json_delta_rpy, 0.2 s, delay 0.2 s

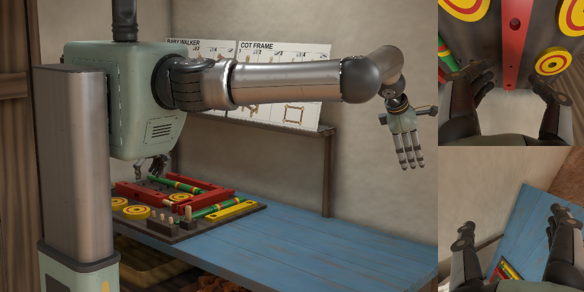R 685 -469 381, 63 -2 -78, -71 -42 -57, 126, tips 0 -75 145, 23 74 147, 0 74 147, -23 74 147. L 516 517 131, 0 33 -94, -100 0 -1, 61, tips 0 40 145, 23 -38 147, 0 -38 147, -23 -38 147. Base. Camera -786 -1134 731, 70 68 -23, 69 -72 0

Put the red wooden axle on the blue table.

{"left": {"position": {"x": 0.5, "y": 2.6, "z": -8.3}}}
